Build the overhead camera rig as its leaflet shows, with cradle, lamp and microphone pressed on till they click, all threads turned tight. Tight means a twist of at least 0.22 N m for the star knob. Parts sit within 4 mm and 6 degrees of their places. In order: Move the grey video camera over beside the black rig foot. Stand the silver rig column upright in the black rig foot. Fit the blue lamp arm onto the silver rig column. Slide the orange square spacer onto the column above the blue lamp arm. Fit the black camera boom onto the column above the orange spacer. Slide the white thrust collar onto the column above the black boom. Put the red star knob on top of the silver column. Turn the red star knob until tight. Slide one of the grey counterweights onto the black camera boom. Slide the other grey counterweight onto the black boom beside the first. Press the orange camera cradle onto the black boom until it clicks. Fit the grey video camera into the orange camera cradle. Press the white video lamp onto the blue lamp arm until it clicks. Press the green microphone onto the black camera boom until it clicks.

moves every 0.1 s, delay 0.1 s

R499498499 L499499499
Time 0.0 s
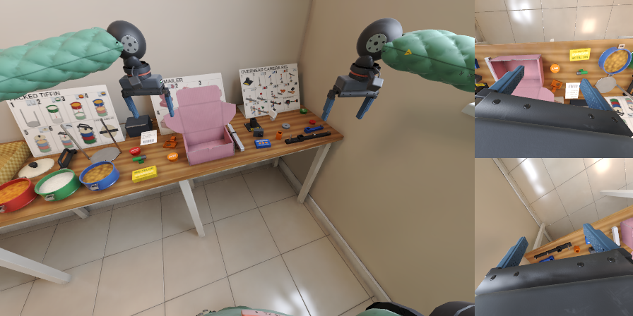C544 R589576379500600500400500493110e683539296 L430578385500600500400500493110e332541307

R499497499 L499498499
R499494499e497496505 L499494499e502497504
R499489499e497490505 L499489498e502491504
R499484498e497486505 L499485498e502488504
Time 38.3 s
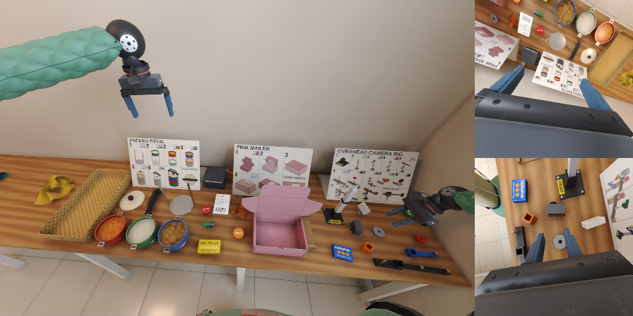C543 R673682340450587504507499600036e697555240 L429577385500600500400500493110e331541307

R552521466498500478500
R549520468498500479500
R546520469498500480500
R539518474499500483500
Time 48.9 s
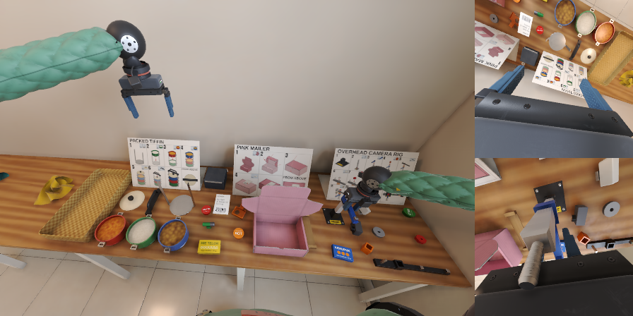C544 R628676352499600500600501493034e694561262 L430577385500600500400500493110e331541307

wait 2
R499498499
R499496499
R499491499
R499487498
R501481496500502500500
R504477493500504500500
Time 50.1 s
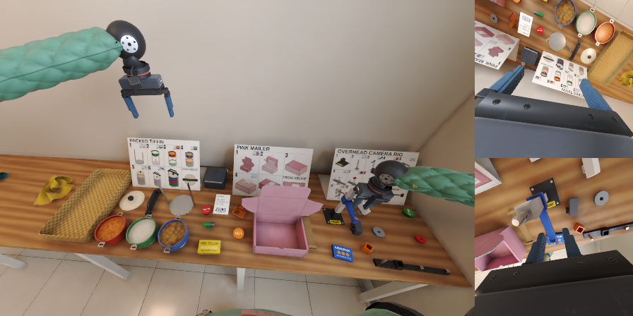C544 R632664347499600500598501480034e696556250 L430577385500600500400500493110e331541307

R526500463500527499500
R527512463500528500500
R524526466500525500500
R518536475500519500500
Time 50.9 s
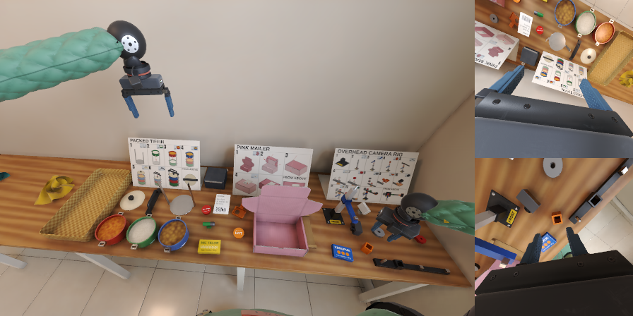C543 R649682325500600500569500428048e697552234 L430577386500600500400500493110e331541308

R499527498
R499518498
R499509498
R500503499
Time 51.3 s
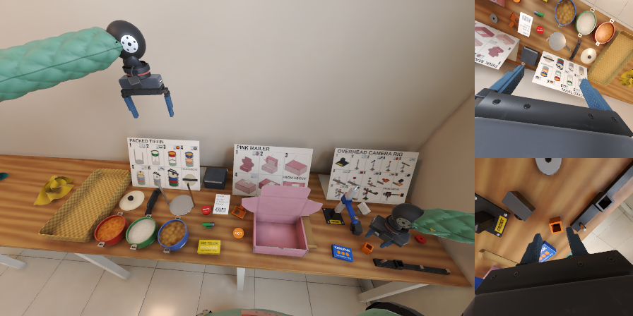C544 R649695324500600500569500427048e697556242 L430577385500600500400500493110e331541307

R499500500
hold
hold
hold
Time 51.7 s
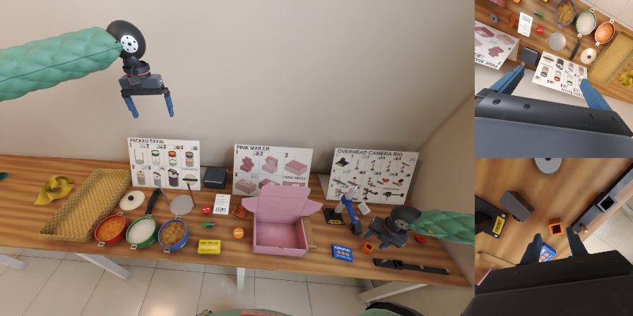C543 R650697325500600500569500427048e697556244 L430577385500600500400500493110e331541308

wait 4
R499499498
R499501497
R499505496
R498509495500499501500
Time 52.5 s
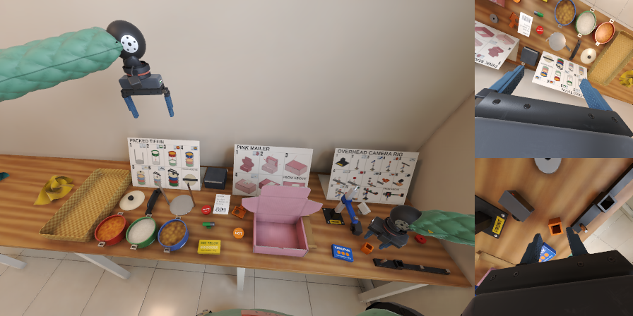C543 R649697324500600500569500427048e697556244 L430577385500600500400500493110e331541308

R498514495
R498518496500499500500
R499518497
R500516498
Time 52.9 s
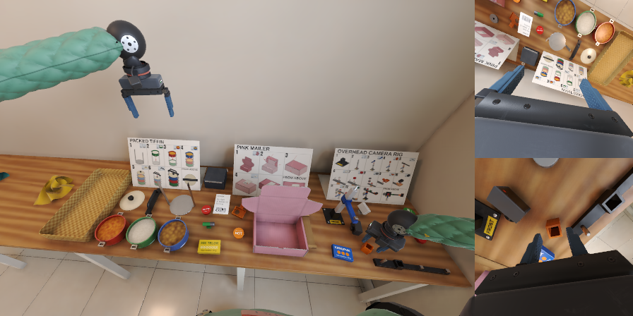C543 R649704323499600500570500428048e696558248 L430577385500600500400500493110e331541308

R499512499
R499507499
R499503499501500500500
hold
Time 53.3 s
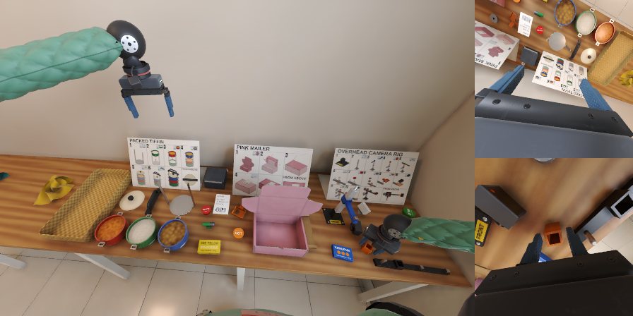C544 R649710322500600500570500428048e696560252 L430577385500600500400500493110e331541307

R499499499
R499499499500500500460
R499499499500500500460
R499498499500500500460
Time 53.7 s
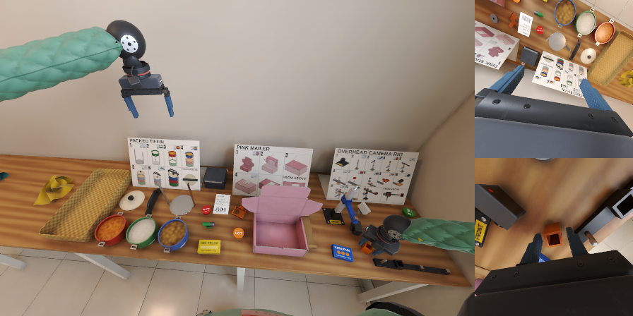C543 R649710322499600500570501428047e696560252 L430577385500600500400500493110e331541308

R499498499500500500471
hold
hold
R500497499
R500495500
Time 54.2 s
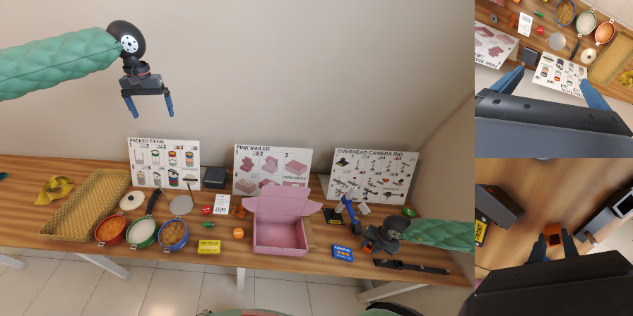C543 R649710322499600500570501428029e696560252 L430577385500600500400500493110e331541308

R499490500500499500500
R497483501500498500500
R496474504500496500500
R496465507500494499500
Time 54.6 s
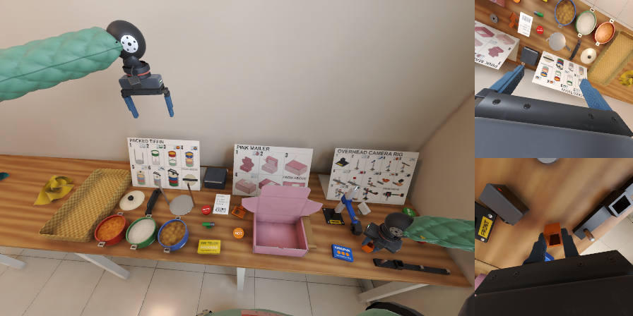C544 R648705323499600500571501430029e696559250 L430577385500600500400500493110e331541307

R493456511500491500500
R492449513500489500500e501495483 Le503500505
R491445516500487500500
R489437520500485500500
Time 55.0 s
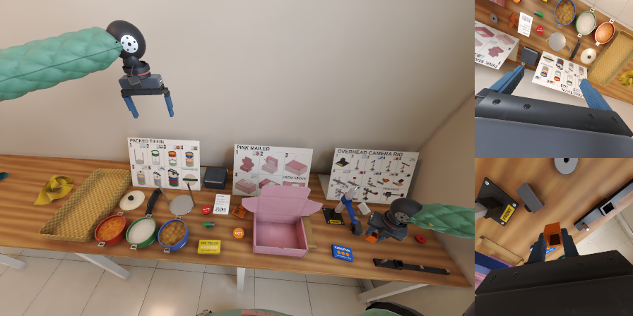C543 R646687328500600500580500440029e697555242 L430577385500600500400500493110e331541308

R488439519500484500500
R488442520500484500500
R487446523500485500500
R485449525500485500500
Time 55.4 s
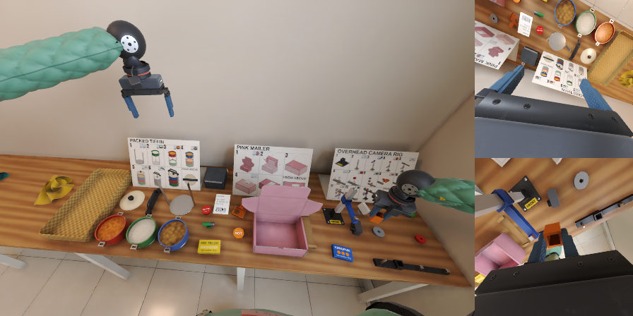C543 R641661338500600500592501461029e697553236 L430577385500600500400500493110e331541308

R483453530500485500500
R482462533500486500500
R482471533500488500500
R483480528500490500500
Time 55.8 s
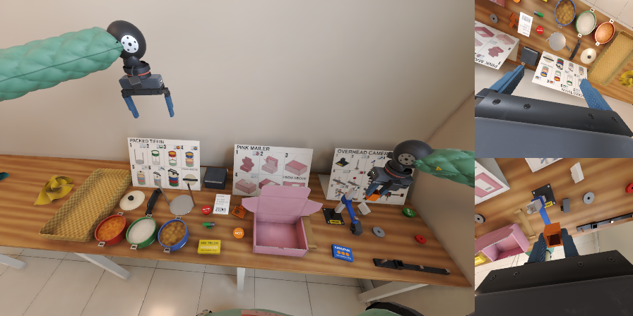C543 R634643351499600500598501482029e697554244 L430577385500600500400500493110e331541308

R487487521500492500500
R492493514500495500500
R495495507
R497497502501499499500
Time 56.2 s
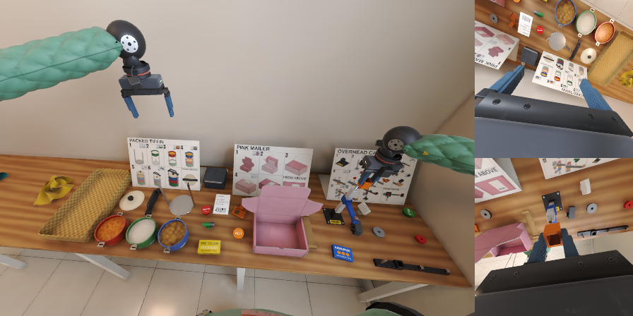C544 R630638360499600500600501492029e696555254 L430577385500600500400500493110e331541307

R498499500
R498499499500500500500
hold
hold
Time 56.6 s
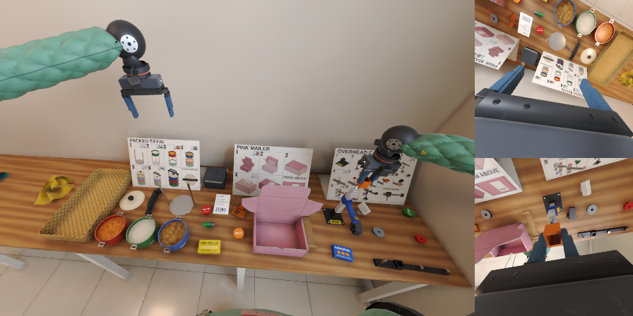C544 R629638360500600500600500493029e696555255 L430577385500600500400500493110e331541307

hold
hold
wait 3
R499499500
R499501502
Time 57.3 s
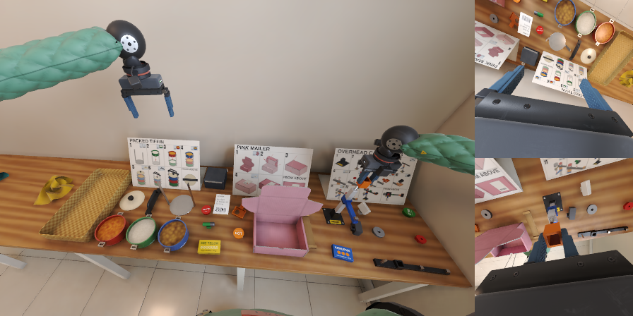C544 R629638360500600500600500493029e696555255 L430577385500600500400500493110e331541307

R499504504
R499508505
R499512504
R499514502501500500500
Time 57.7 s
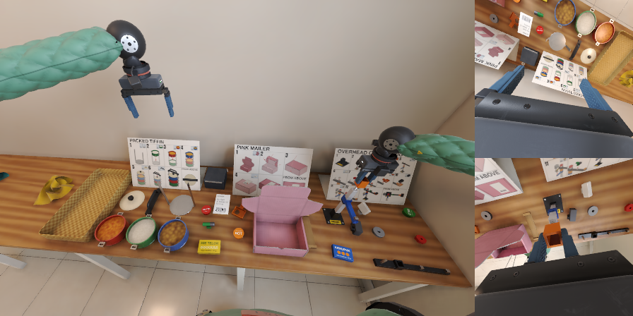C544 R629641362500600500600500493029e695556258 L430577385500600500400500493110e331541307

R499513500
R499512498
R499510498
R499508499
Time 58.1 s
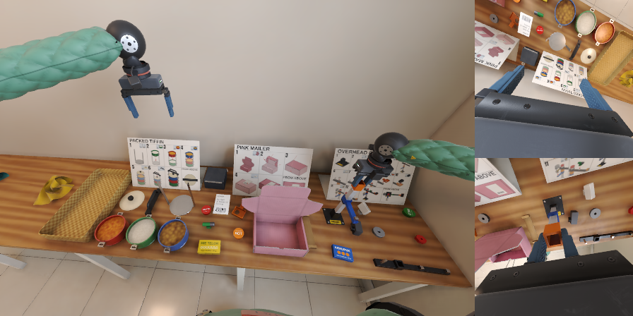C544 R629647363499600501600501493029e695557259 L430577385500600500400500493110e331541307

R499510499
R499514499e498502514
R499519499e497503515
R499520499e497503515
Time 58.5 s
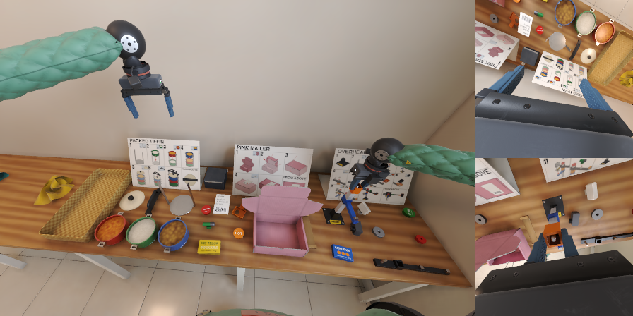C544 R629653363499600501600501493029e695558261 L430577385500600500400500493110e331541307

R499521498
R499518499
R499514498
R499508499
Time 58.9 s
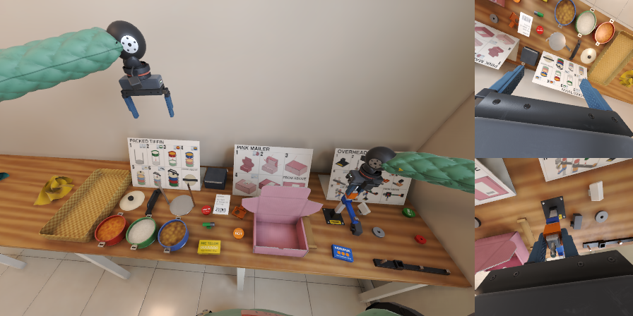C544 R629663363499600501600501493029e694559265 L430577385500600500400500493110e331541307

R499503499
R499501499
hold
hold
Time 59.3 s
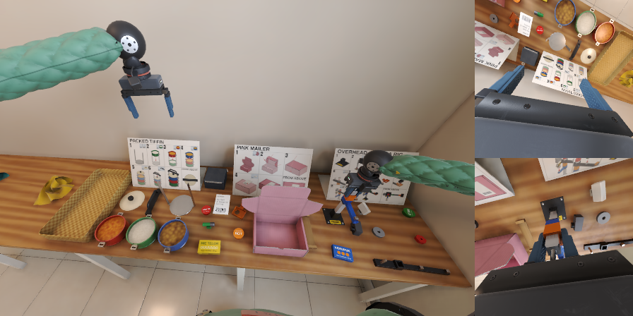C544 R629666363499600501600501493029e694559266 L430577385500600500400500493110e331541307

hold
R499499499500500500517
hold
hold
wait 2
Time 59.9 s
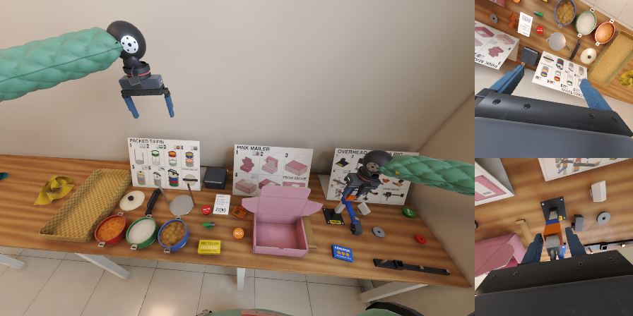C544 R629666363499600501600501493046e694560266 L430577385500600500400500493110e331541307

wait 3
R499496498
R499494498
R499491499
R499486499
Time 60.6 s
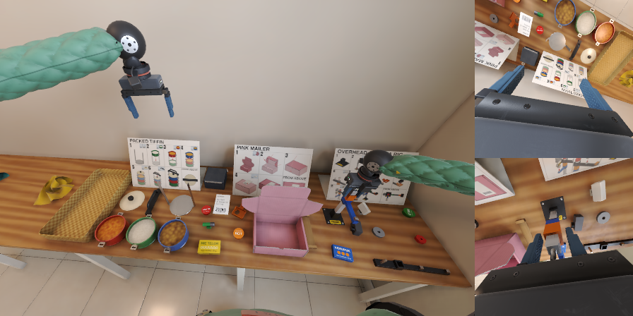C544 R629665363499600501600501493046e694559265 L430577385500600500400500493110e331541307

R499478499
R500470499
R500461499500499500500
R500457497
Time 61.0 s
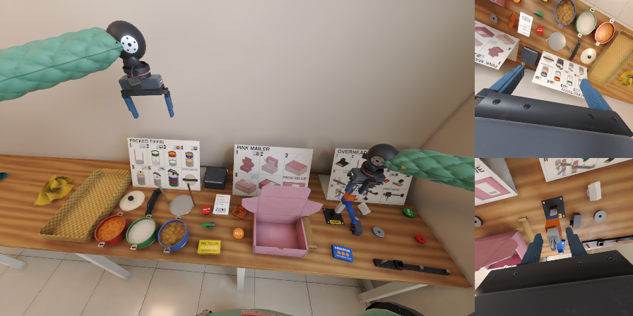C544 R629657363499600501600501493046e694558262 L430577385500600500400500493110e331541307

R504461493500496500500
R508468490499493500500
R514484484499488500500
R520499479500484499500
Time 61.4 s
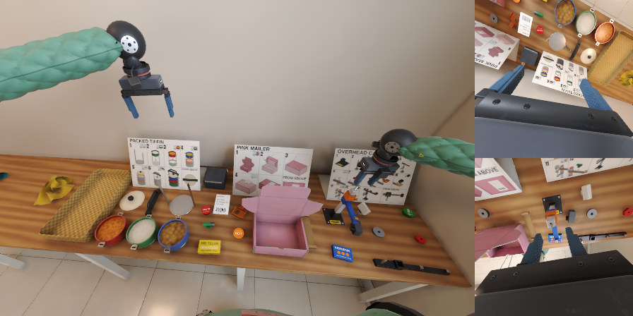C544 R631641361499600501600501499046e696555255 L430577385500600500400500493110e331541307

R526516473500480499500
R530528468500477500490e501499473
R531534466500475500500e501501473 Le503504505
R533537465500474500500
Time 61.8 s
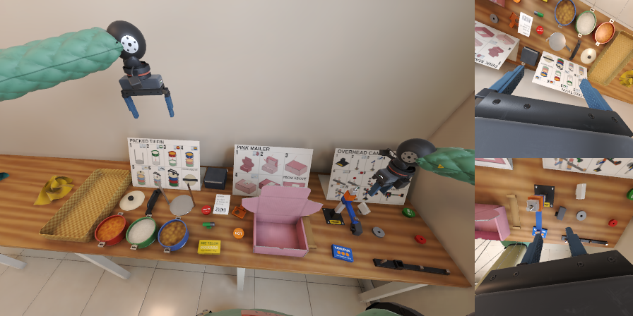C544 R642646350500600500596500528045e697553242 L430577385500600500400500493110e331541307

R533537466500474500500
R533538465500474500500
R532537466500474499500
R533537466500474499500e500498487
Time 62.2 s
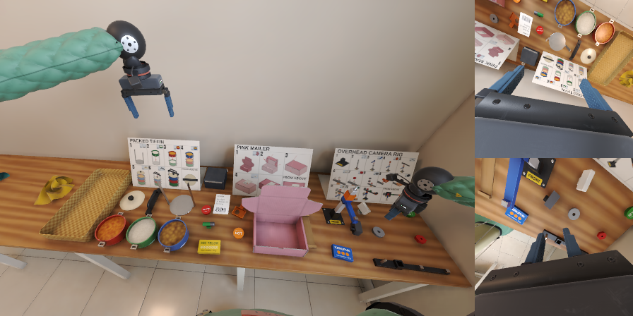C543 R657664336499600500578501563036e697552229 L430577385500600500400500493110e331542308

R534538464500473500500
R533536466500474500500
R531537466500475499500
R529536469500477500500
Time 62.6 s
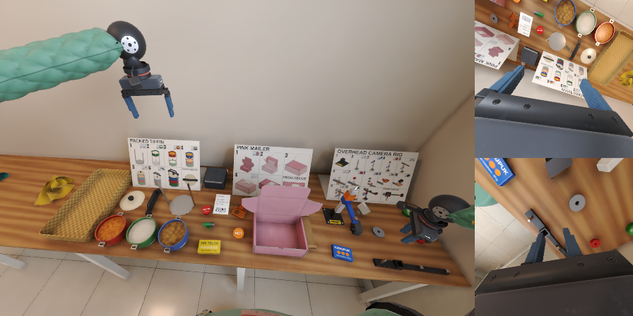C543 R672681321500600500547500588036e696550223 L430577385500600500400500493110e331542308

R525532474500480500500
R521527478500484499500e501504508
R514520485500489499500e501506508
R508513491500493500500 Le503498504
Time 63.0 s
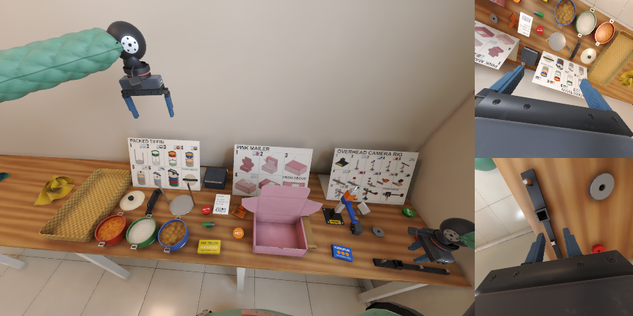C543 R683696310500600499518501598036e696549224 L429577386500600500400500493110e331542308

R503507495
R500503497500499500500
hold
hold
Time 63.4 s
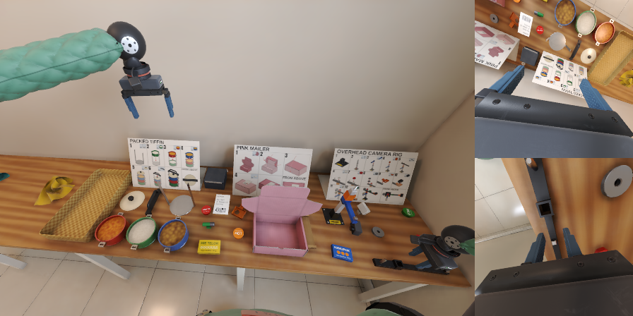C543 R685701307500600499512501599036e696550226 L429578386500600500400500493110e331541308

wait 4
R499499498
R499501498
R498505496501501500500
R498510495
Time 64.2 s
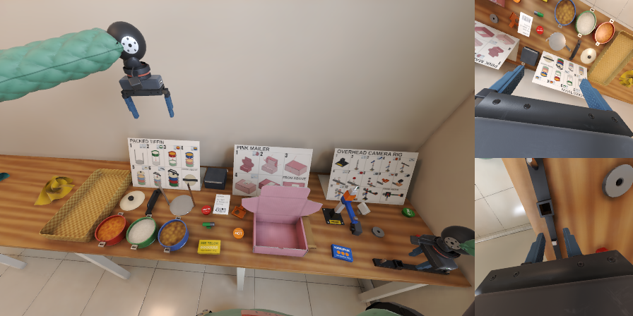C543 R686702307500600499512501599036e696550226 L429578386500600500400500493110e331541308

R498514495
R498518496
R498518498
R499517499
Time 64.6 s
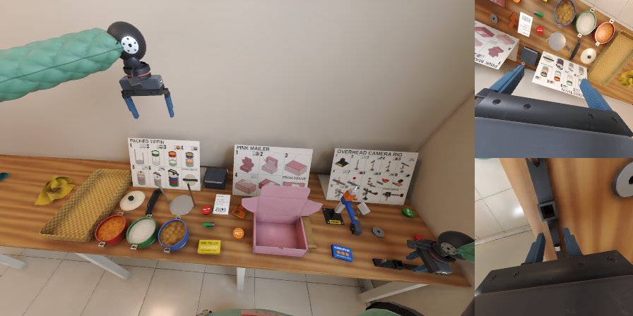C543 R685708305500600500513500599036e697552231 L429578386500600500400500493110e331541308

R499512499
R499508499
R499503499
R499500499
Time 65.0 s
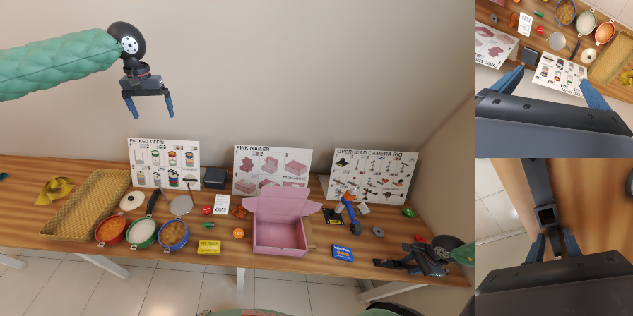C543 R685715305500600500513500599036e697554236 L429578385500600500400500493110e331541307

hold
R499499499501500500464
hold
hold
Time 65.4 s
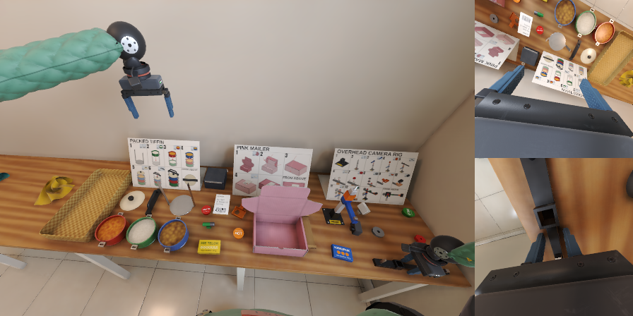C543 R685715305500600501513499599036e697554237 L429578385500600500400500493110e331541308

hold
hold
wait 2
R500496499
R499494500
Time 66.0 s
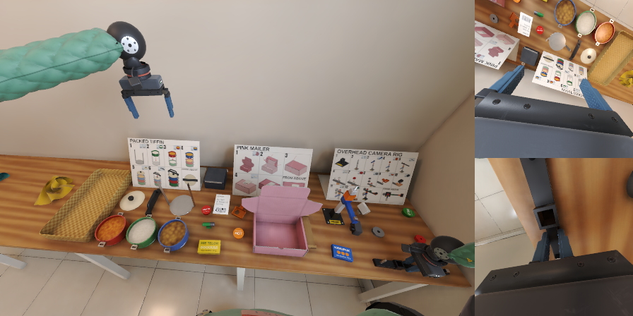C543 R685715305500600501513499599018e697554237 L429578385500600500400500493110e331541308

R498489501e499501496
R496483502e500500491
R493473504
R490465508
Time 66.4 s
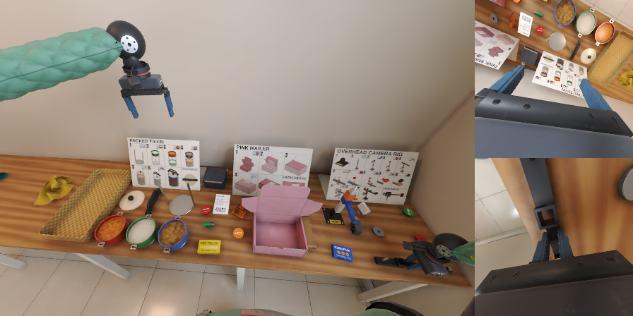C543 R684710306500600501513499599017e696553233 L429577385500600500400500493110e331541307

R486457512
R482451516500499500500e498496483
R479447520e498498485
R478446521500499500500e499497489
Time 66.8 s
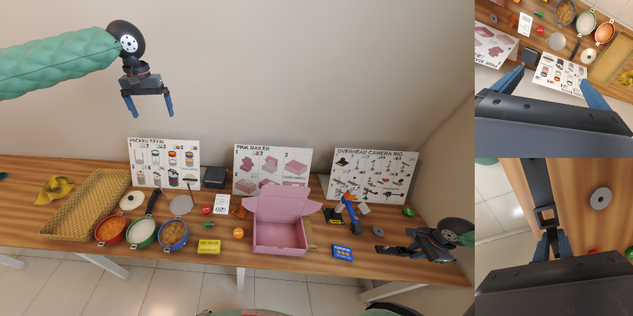C543 R678690313500600501512499599017e696548223 L429577386500600500400500493110e331541308

R477444522e499497493
R477445522500499500500e499500499
R476449523e500505505
R473449526500499501500e501505511
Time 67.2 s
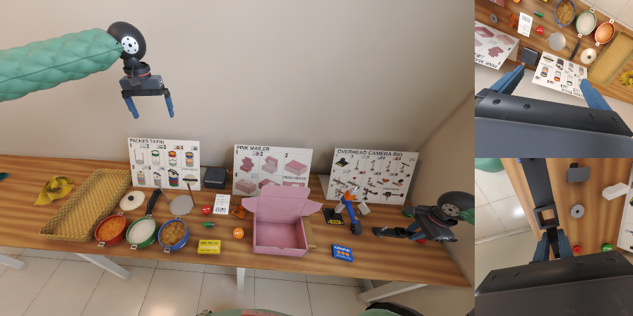C543 R669671321500600501511499599018e695547217 L429578386500600500400500493110e331541308

R470455529500498501500e503506521
R467461532
R466469534500499500500
R464476535
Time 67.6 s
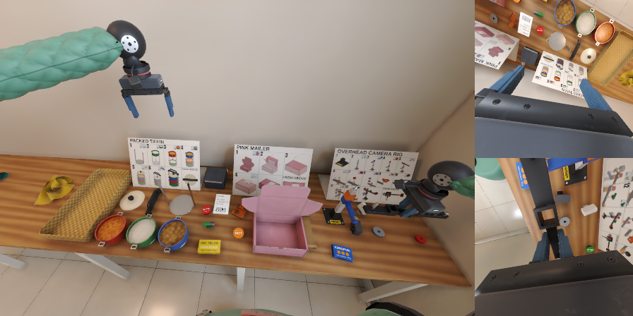C543 R655650336500600500509500600018e696549223 L430577386500600500400500493110e331541308

R466482533500499500500
R470486528
R478491520
R485495512
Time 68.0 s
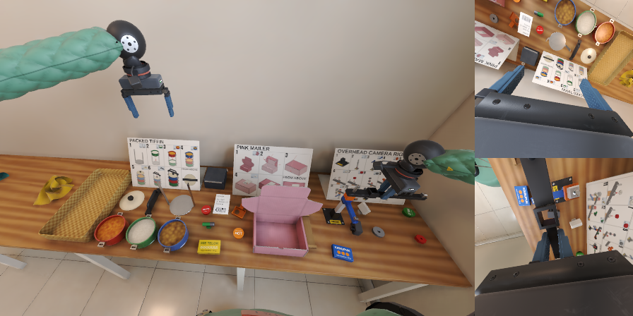C544 R641643350500600500508500600017e697552239 L430577385500600500400500493110e331541307

R492497505501499500500
R496498502
hold
hold
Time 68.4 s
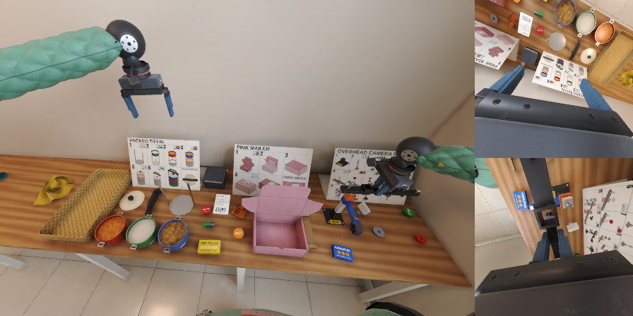C544 R639643352500600501507499600017e697553244 L430577385500600500400500493110e331541307

hold
hold
hold
hold
hold
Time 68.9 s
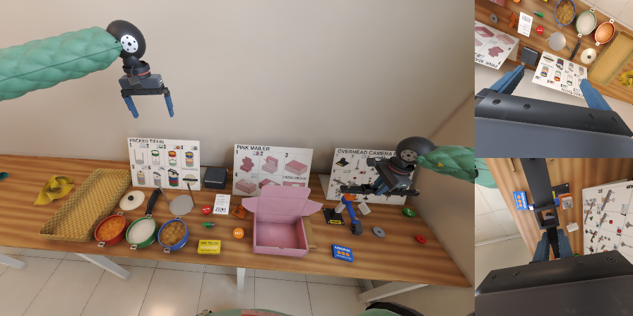C544 R639643352500600501507499600017e697553244 L430577385500600500400500493110e331541307

hold
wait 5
R499498501
R499498505
R500498513
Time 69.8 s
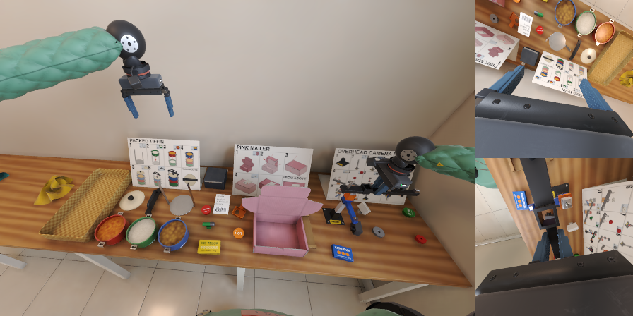C544 R639643353500600501507499600017e697553245 L430577385500600500400500493110e331541307

R500498520499501501500
R500500519
R500503514
R500507507
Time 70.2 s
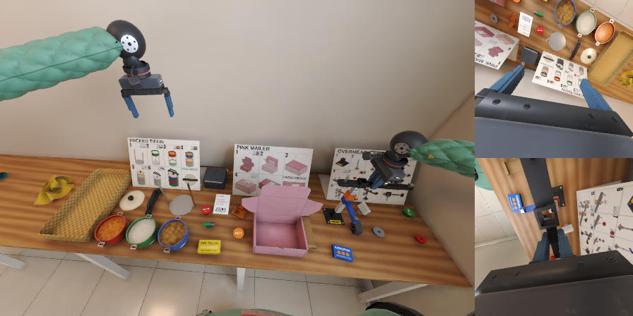C544 R639644361498600500508501600017e696555251 L430577385500600500400500493110e331541307

R500510501
R499512498
R499512498
R499510499
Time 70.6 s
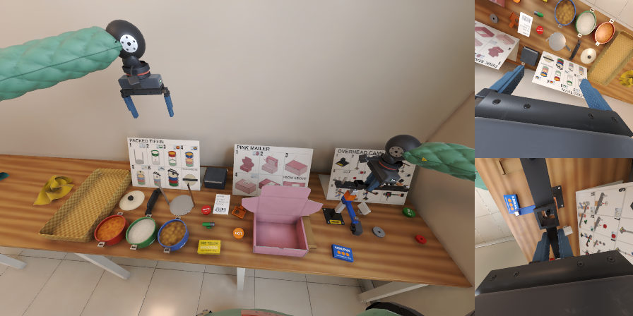C544 R639650362499600500508500600017e696556254 L430577385500600500400500493110e331541307

R499509500
R499506499
R499505499
R499505499
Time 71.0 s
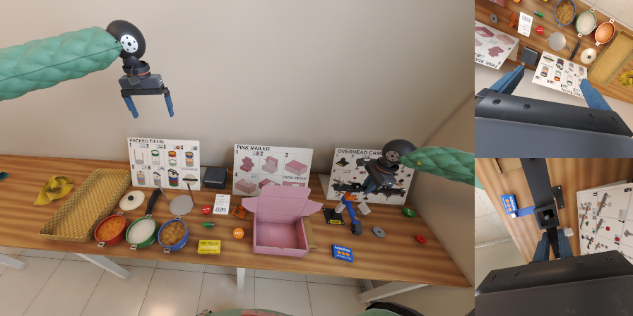C544 R639654362499600500507500600017e695556256 L430577385500600500400500493110e331541307

R499507498
R499507498
R499507499
R499505499
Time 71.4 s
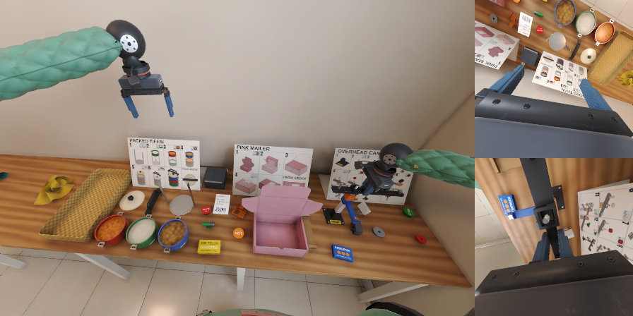C544 R639658362499600500508500600017e695557257 L430577385500600500400500493110e331541307

R499504499
hold
R499499499
hold
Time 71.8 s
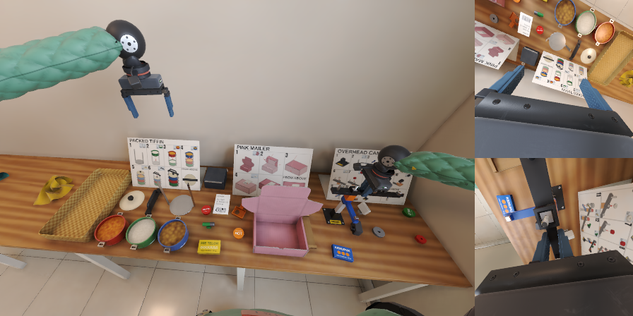C544 R639660362499600500508500600017e695558258 L430577385500600500400500493110e331541307

hold
hold
R499499498500500500517
hold
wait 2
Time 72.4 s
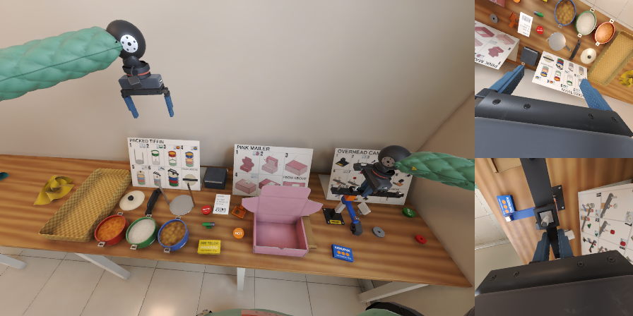C544 R639660362498600500508500600028e695558258 L430577385500600500400500493110e331541307

hold
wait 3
R499497499
R499495499
R499491499
